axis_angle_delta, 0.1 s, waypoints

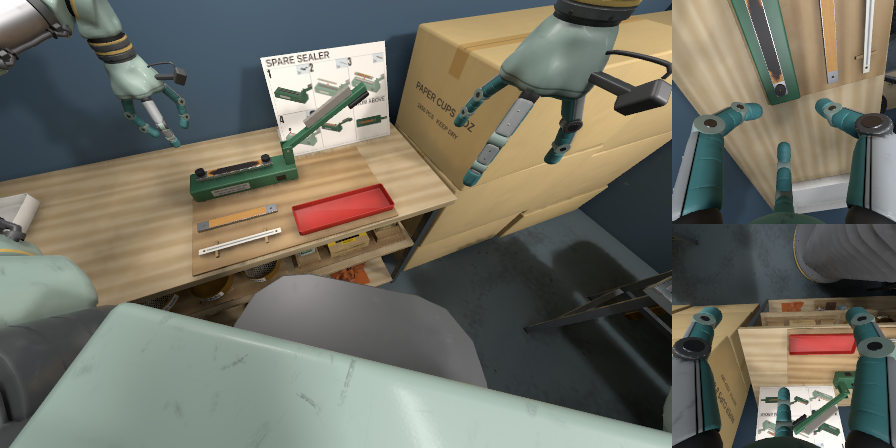R 423 -159 329, 0 0 -100, 0 100 0, 142, tips 0 -82 147, 71 41 147, -71 41 147. L 488 504 227, 0 -1 -100, -71 -71 1, 65, tips 0 48 147, 32 -18 147, -32 -18 147. Base. Camera 96 16 544, 55 12 -83, 21 -98 0

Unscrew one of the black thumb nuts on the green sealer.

right position: 0.0 -0.1 0.0; rotation: 0.86 -0.50 -0.11 0.1
left position: 0.3 0.6 -7.4; rotation: 0.02 -0.04 -1.00 11.2; gripper: 4.5; thumb: 0.0 -1.5 0.0; index: -0.8 0.5 0.0; middle: 0.8 0.5 0.0
base: 0.0 0.0 0.0
